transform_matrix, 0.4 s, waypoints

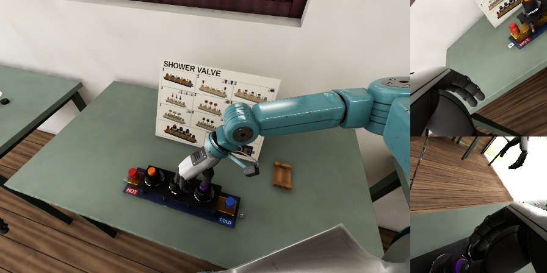R 344 -79 135, 0 -2 -100, 8 100 -2, 27, tips 16 26 125, 24 68 126, 7 67 126. L 339 390 154, 0 0 -100, -90 44 0, 56, tips 15 -11 124, 24 -82 126, 6 -83 125. Base. Head -19 50. Camera 108 -24 622, 61 -20 -77, -32 -95 0
right matrix: -0.996 0.085 0.002 0.344 0.085 0.996 -0.016 -0.079 -0.004 -0.015 -1.000 0.135; gripper: 0.027; thumb: 0.016 0.026 0.125; index: 0.024 0.068 0.126; middle: 0.007 0.067 0.126
left matrix: -0.437 -0.899 0.003 0.339 -0.899 0.437 0.004 0.390 -0.005 -0.001 -1.000 0.154; gripper: 0.056; thumb: 0.015 -0.011 0.124; index: 0.024 -0.082 0.126; middle: 0.006 -0.083 0.125
base: 0.000 0.000 0.000
head: -0.324 0.873

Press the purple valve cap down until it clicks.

right matrix: -0.996 0.085 0.002 0.344 0.085 0.996 -0.017 -0.080 -0.003 -0.017 -1.000 0.161; gripper: 0.025; thumb: 0.014 0.028 0.125
left matrix: -0.437 -0.899 0.001 0.341 -0.899 0.437 0.004 0.390 -0.004 0.001 -1.000 0.154; thumb: 0.016 -0.011 0.124
